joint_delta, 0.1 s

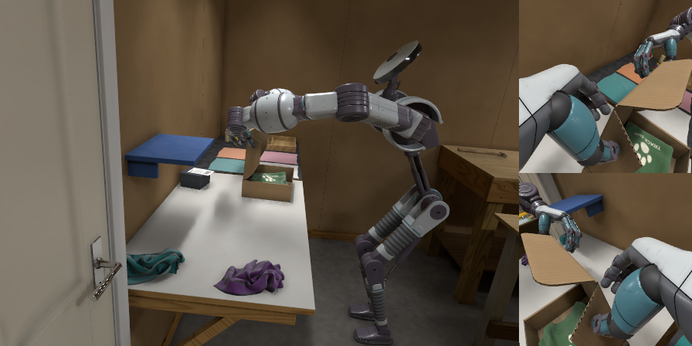R joints 109 47 -79 88 125 -54 8, 774 -74 1111, -41 58 -71, 81 58 1, 49, tips 21 23 153, 30 92 155, 6 92 155. L joints -42 134 52 76 -10 57 150, 789 196 1106, -46 -54 -71, -76 65 0, 48, tips 21 -23 153, 30 -92 154, 6 -92 155. Torso joints 451. Base. Camera 645 1820 1509, 4 -95 -32, -100 -7 7

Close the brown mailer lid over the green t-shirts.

R503499495508498508507499t500501500 L503498498512500491503499t500499500i500501500m500501500 B500500500
